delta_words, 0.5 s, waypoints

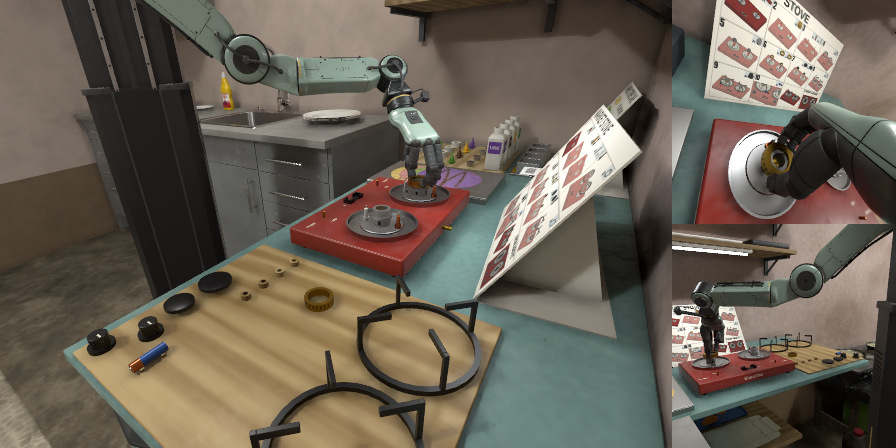R 196 269 825, 0 100 1, 36 1 -93, 52, tips 20 20 149, 31 92 150, 8 91 150, -14 52 68. Base. Camera 373, -2 43 90, 100 4 0

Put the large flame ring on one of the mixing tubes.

R down 6 tipaway 0 open 5t500497500i500502500m500503500r500500500 B500500500
